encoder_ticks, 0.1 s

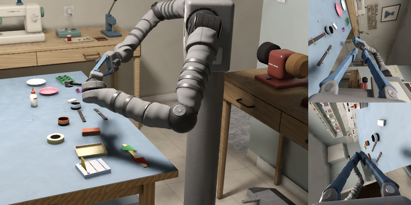R joints 70 62 -108 115 -120 -19 -74, 499 -96 127, 45 87 -19, -15 -14 -98, 0. L joints 12 50 -20 109 -69 64 -19, 464 137 190, 16 -98 -10, -27 -14 95, 14. Camera 171 1908 765, 3 -93 -36, -100 -3 2
2846,2757,818,3357,688,1834,1208,0,2185,2618,1821,3293,1260,2778,1831,14

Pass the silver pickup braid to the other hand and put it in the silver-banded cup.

2971,2684,681,3273,546,1640,1470,0,2274,2534,1726,3220,1243,2811,1892,14
